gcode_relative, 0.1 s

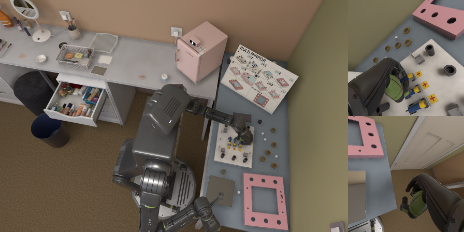R 321 -276 88, -12 16 -98, 72 -66 -20, 6, tips 18 32 106, 18 62 108, 7 43 74, -10 40 66, -21 39 60. L 464 215 26, -18 1 -98, -98 2 18, 2, tips 18 -35 106, 18 -58 108, 7 -45 63, -10 -43 55, -22 -42 50. Base. Camera 170 -456 1441, -9 48 -87, 98 19 0

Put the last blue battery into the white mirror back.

T1 G91 G1 X0.0 Y0.0 Z0.0 A0.0 B0.0 C0.0 S6.3
T2 G91 G1 X-0.7 Y2.1 Z0.0 A2.0 B-0.1 C0.5 S0.0
